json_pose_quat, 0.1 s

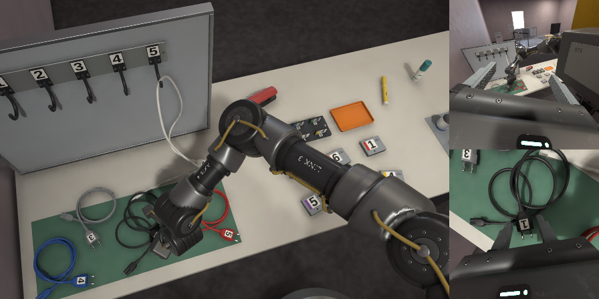R 467 -519 29, 30 -29 -91, -70 -72 0, 50. L 422 51 583, -34 -94 -7, -89 34 -31, 110. Camera 410 -260 1042, -18 -41 -89, -95 30 5
{"right": {"position": [0.467, -0.519, 0.029], "rotation": [0.082, 0.905, -0.366, 0.200], "gripper": 0.050}, "left": {"position": [0.422, 0.051, 0.583], "rotation": [0.489, 0.320, -0.658, 0.475], "gripper": 0.110}}

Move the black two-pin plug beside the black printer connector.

{"right": {"gripper": 0.010}, "left": {"position": [0.422, 0.052, 0.583]}}
